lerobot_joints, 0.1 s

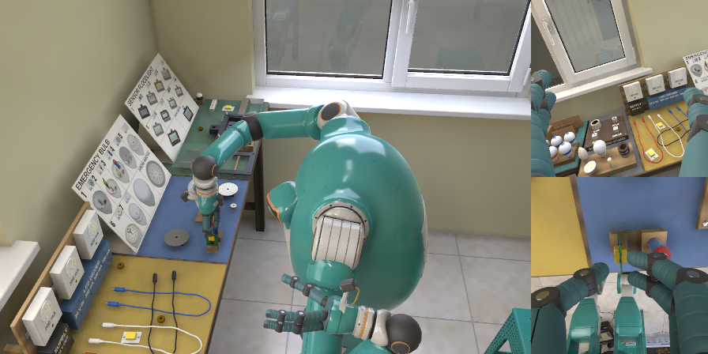R joints 66 39 -58 109 -109 98 -13, 394 -81 95, 0 1 -100, -1 -100 -1, 18, tips 0 -19 145, 12 15 146, -12 15 146. L joints 14 31 129 144 -53 110 -106, 112 422 418, 98 -13 12, -9 -94 -33, 126, tips 0 75 145, 12 -74 147, -12 -74 147. Torso joints 484. Base. Camera 25 1084 1244, 13 -77 -62, -99 -15 -2
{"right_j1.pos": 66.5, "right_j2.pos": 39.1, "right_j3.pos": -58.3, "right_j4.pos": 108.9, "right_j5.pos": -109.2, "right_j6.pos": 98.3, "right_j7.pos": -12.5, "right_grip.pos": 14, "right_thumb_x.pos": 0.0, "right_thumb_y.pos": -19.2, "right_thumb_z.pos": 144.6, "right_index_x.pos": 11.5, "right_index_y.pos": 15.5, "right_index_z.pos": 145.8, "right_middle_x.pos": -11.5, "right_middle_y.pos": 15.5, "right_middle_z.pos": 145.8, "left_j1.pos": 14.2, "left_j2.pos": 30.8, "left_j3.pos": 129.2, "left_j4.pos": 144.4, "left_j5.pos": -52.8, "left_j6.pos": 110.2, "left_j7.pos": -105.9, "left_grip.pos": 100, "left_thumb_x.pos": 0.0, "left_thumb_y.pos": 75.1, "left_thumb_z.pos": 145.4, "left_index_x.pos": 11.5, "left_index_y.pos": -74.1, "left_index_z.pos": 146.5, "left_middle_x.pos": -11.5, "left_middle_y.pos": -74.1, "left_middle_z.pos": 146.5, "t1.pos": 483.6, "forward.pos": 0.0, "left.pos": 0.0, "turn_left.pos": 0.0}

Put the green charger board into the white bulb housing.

{"right_j1.pos": 66.5, "right_j2.pos": 39.1, "right_j3.pos": -58.3, "right_j4.pos": 108.9, "right_j5.pos": -109.2, "right_j6.pos": 98.4, "right_j7.pos": -12.5, "right_grip.pos": 3, "right_thumb_x.pos": 0.0, "right_thumb_y.pos": -16.2, "right_thumb_z.pos": 144.6, "right_index_x.pos": 11.5, "right_index_y.pos": 13.5, "right_index_z.pos": 145.8, "right_middle_x.pos": -11.5, "right_middle_y.pos": 13.5, "right_middle_z.pos": 145.8, "left_j1.pos": 14.2, "left_j2.pos": 30.8, "left_j3.pos": 129.2, "left_j4.pos": 144.4, "left_j5.pos": -52.8, "left_j6.pos": 110.2, "left_j7.pos": -105.9, "left_grip.pos": 100, "left_thumb_x.pos": 0.0, "left_thumb_y.pos": 75.2, "left_thumb_z.pos": 145.4, "left_index_x.pos": 11.5, "left_index_y.pos": -74.1, "left_index_z.pos": 146.5, "left_middle_x.pos": -11.5, "left_middle_y.pos": -74.1, "left_middle_z.pos": 146.5, "t1.pos": 483.7, "forward.pos": 0.0, "left.pos": 0.0, "turn_left.pos": 0.0}
